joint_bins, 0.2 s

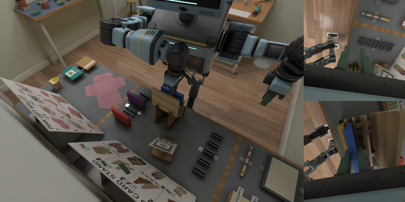R joints 140 4 -93 97 -71 87 11, 406 62 202, 3 -1 -100, 99 -15 3, 15. L joints 157 76 -94 113 112 -115 -58, 380 408 301, 0 0 -100, 99 -16 0, 22. Torso joints 373. Base. Camera 890 211 785, -54 -29 -79, -44 90 -3

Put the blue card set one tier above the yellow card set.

124 128 125 130 124 125 129 30 128 128 128 128 128 128 128 51 128 128 128 128
